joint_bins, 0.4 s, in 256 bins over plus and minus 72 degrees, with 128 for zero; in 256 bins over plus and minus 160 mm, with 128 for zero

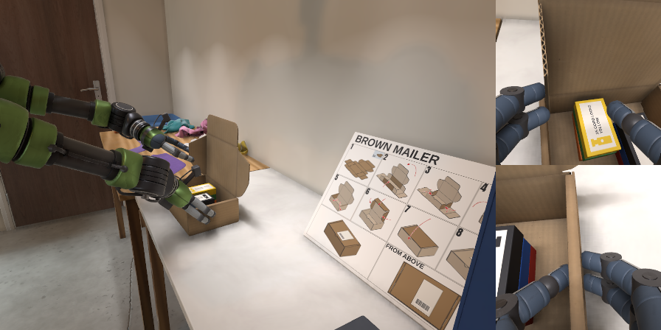R joints -12 -9 69 72 -33 31, 484 -98 829, 68 -1 -73, 0 -100 0, 3, tips 0 -11 144, 12 9 146, -12 9 146. L joints 0 -12 84 75 -57 19, 513 95 939, 80 -26 -55, -26 -96 7, 53, tips 0 35 145, 12 -37 147, -12 -33 146. Torso joints 830. Base. Camera 195 -787 1222, 49 81 -32, 85 -52 -1

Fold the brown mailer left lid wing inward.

128 128 128 128 128 128 0 128 128 128 128 128 128 128 128 128 119 143 108 141 138 117 99 128 128 128 128 130 127 128 127 128 128 128 128 128
